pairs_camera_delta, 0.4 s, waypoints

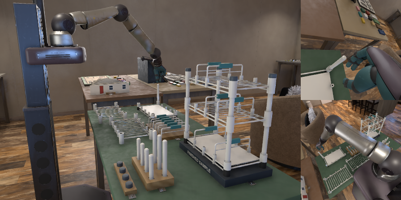R 58 -142 1713, 1 97 25, 32 -24 92, 27, tips 15 26 124, 24 68 126, 6 68 125, -10 41 65, -22 39 59. Base. Camera 481, -1 -97 -23

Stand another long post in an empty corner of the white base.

position x=-10 y=+43 z=-169 rotation rx=-0.3 ry=+7.3 rz=+1.8 grip=+1 thumb thumb_x=+0 thumb_y=+0 thumb_z=+0 index index_x=+0 index_y=+0 index_z=+0 middle middle_x=+0 middle_y=+1 middle_z=+0 ring ring_x=+0 ring_y=+0 ring_z=+1 little little_x=+0 little_y=+0 little_z=+0 | base forward=+0 left=+0 turn_left=+0.0
